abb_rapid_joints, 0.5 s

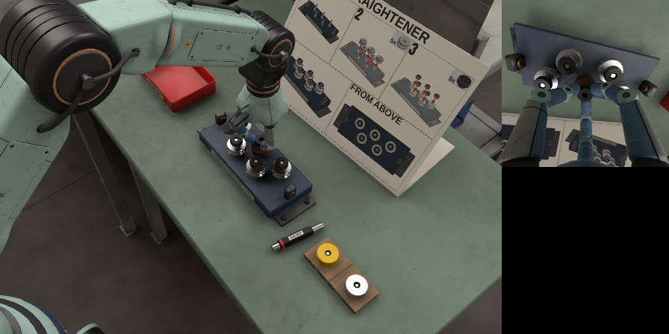R joints 4 36 80 1 56 -67, 566 -36 79, 0 1 -100, 45 89 0, 19, tips 0 -18 146, 16 8 146, -14 10 146. Torso joints 267. Base. Camera 108 -456 876, 41 40 -82, 70 -72 -1
MoveAbsJ [3.8,36.0,79.8,1.1,56.1,-67.5], vmax, fine, tool0;
g_MoveTo 19.4;
Set_thumb [0.0,-18.3,145.7];
Set_index [15.8,8.4,146.1];
Set_middle [-13.9,9.7,145.9];
Set_torso [267.2];
Set_base [0.0,0.0,0.0];

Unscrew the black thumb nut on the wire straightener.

MoveAbsJ [3.7,35.9,79.9,0.6,56.0,-129.9], vmax, fine, tool0;
g_MoveTo 4.5;
Set_thumb [0.0,-8.7,141.4];
Set_index [3.4,0.3,139.1];
Set_middle [-3.9,2.0,139.9];
Set_base [-0.1,-0.1,0.0];
